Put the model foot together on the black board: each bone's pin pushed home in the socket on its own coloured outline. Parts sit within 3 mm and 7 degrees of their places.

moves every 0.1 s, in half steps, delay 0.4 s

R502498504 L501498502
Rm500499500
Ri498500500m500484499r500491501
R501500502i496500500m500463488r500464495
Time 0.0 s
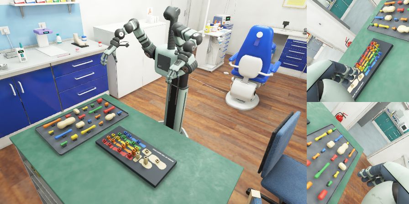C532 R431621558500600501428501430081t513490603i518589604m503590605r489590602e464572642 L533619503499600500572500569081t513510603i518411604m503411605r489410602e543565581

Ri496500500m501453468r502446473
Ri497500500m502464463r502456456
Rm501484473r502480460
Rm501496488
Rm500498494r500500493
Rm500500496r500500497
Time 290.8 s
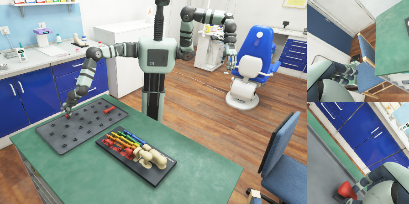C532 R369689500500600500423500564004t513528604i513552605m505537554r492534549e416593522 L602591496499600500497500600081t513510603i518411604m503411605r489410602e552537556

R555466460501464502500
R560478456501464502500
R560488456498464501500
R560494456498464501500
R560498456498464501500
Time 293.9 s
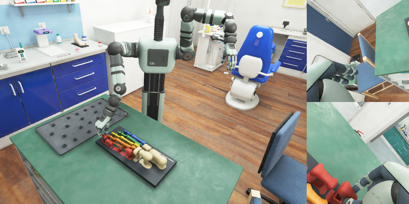C532 R437682445498600495435495425005t513528604i513552605m505538553r492535547e450582512 L603591496499600500497500600081t513510603i518411604m503411605r489410602e552537556

R497500503
R496504502502500499500
R497508503
R499508503
R501506502
R501504502
R501504502
R499504503
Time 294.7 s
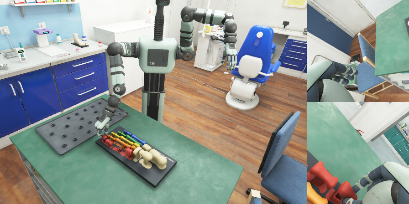C532 R437684445498600496435496425005t513528604i513552605m505538553r492535547e449584511 L602591496499600500497500600081t513510603i518411604m503411605r489410602e552537556

R499504503
R499504503
hold
hold
hold
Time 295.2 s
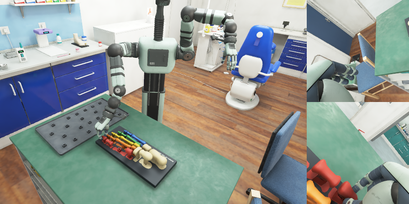C532 R437685445498600496435496424005t513528604i513552605m505538553r492535547e450585511 L603591496499600500497500600081t513510603i518411604m503411605r489410602e552537556

R501504502
R501508502
R501508502
R501504502t501508498i501493498r500501500
Rt500503500i500498500
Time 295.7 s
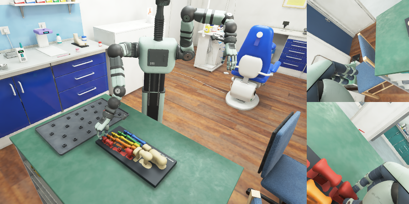C532 R437686445498600496435496424005t513528604i513552605m505538553r492535547e450586511 L603591496499600500497500600081t513510603i518411604m503411605r489410602e552537556

Rt500499500i500501500r500499500
Rr500499500
Rt500499500i500501500
Rt500499500i500501500
Rt500498500i500502500
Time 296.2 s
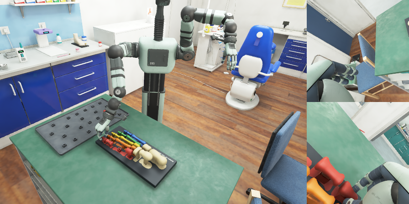C532 R437687445498600496435496424006t513527605i513553605m505538553r492536547e450587510 L603591497499600500497500600081t513510603i518411604m503411605r489410602e552537556

Rt500497500i500501500m500500501r500500501
Ri500501500m500499504r500499504
Rt500498500i500501500m500500505r500500506
Rm500500503r500499505
Rm500500502
Rm500500502
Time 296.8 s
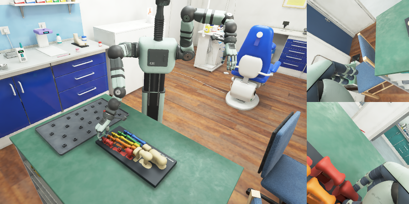C532 R437687445498600496435496424010t513524604i513555605m505538553r492535547e450587510 L603591496499600500497500600081t513510603i518411604m503411605r489410602e552537556

Rt500499500r500500501
Rm500500502
R499496503t500497500i500502500
R500478504t500494500i500504500m500499502r500500501
R500458506500502500500t500495500m500500502
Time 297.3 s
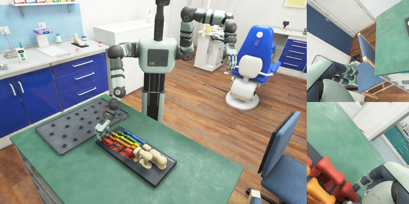C532 R437687445498600496435496424011t513523604i513556605m505537558r492534553e450587510 L602591496499600500497500600081t513510603i518411604m503411605r489410602e552537556

R499452524500512500500t500497500r500500501
R498458542500524500500m500500502r500500501
R497472555500532500500
R497486562501536497500
R496496564502538499500
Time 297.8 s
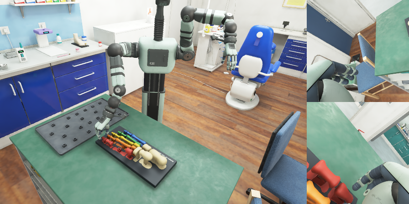C532 R437682446498600496433496426017t512518604i513559605m505537561r492534554e449581512 L602591496499600500497500600081t513510603i518411604m503411605r489410602e552537556

R493500563502538499500
R495500562502538499500
R496498564502538499500
R494498565502538499500
R494500565502538499500
